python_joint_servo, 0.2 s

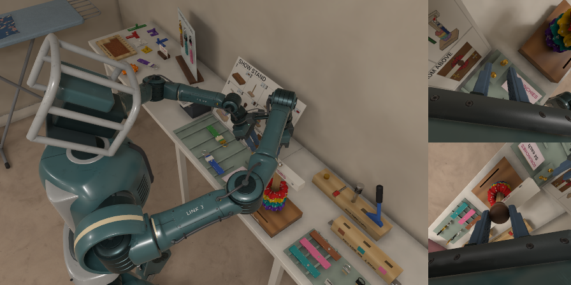R joints 96 0 -82 50 -89 102 -116, 552 10 1089, -3 0 -100, 21 98 -1, 32. L joints 63 45 -70 84 -104 58 -9, 590 204 908, 37 -35 -86, -69 -72 0, 28. Torso joints 430. Base. Camera 134 -652 1932, 22 65 -72, 95 -32 -1
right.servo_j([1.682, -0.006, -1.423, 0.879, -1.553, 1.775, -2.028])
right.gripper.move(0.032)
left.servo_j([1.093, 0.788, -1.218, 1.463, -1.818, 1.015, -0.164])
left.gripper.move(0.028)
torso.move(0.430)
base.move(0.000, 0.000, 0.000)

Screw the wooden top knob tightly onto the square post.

right.servo_j([1.671, -0.042, -1.434, 0.760, -1.575, 1.738, -2.133])
right.gripper.move(0.000)
left.servo_j([1.094, 0.789, -1.218, 1.464, -1.817, 1.015, -0.166])
